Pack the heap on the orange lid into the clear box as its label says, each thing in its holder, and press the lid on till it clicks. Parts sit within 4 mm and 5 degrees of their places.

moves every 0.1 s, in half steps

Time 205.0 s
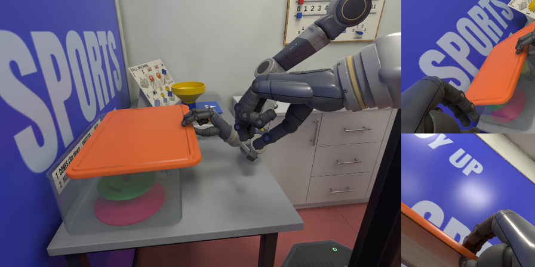C524 R485565407402509485492400495000t515543622i521558625m507557624r490542556l478541552e563540474 L518538329458588520567545441006t515464625i524443625m506442625r490459566l478461560e625535294

hold
Rt505534479i498477488m498479487r500501499l500501499
hold
hold
R506502502t504535479i495479490m499480488
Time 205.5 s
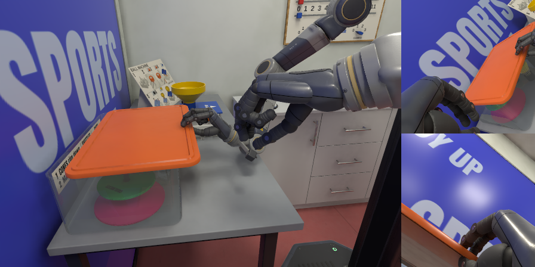C524 R485565408402509485491400495000t515543622i524557625m505556624r490543556l478542551e563540473 L518538329458588520567545441006t515464625i524443625m506442625r490459566l478461560e625535294

R510504503
R518504503501502496500
R526502503501504496500i493481491
R532502503
R537500502501502496500
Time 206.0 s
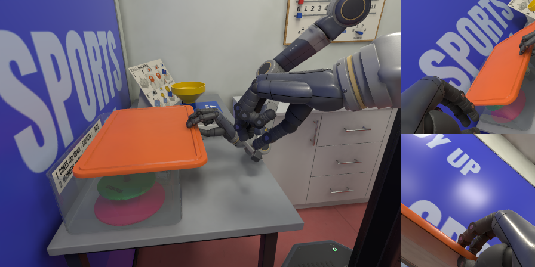C524 R490565408401509487492400496000t517542622i529557625m507556624r490543556l478542551e565542475 L518538329458588520567545441006t515464625i524443625m506442625r490459566l478461560e625535294

R540500505e510502517
R542500506501502496500e510502517
R538500505502504494500e510504517
R532500503
R526500505i491480490
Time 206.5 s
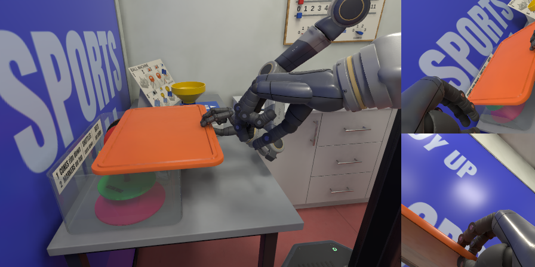C524 R500565409401510489491400496000t517542622i529557625m507556624r490543556l478542551e568543479 L518538329458589520567545441006t515464625i524443625m506442625r490459566l478461560e625535294

R520500504503500497500
R512500503t503534480i493478489
R508500502
Ri497477489
hold
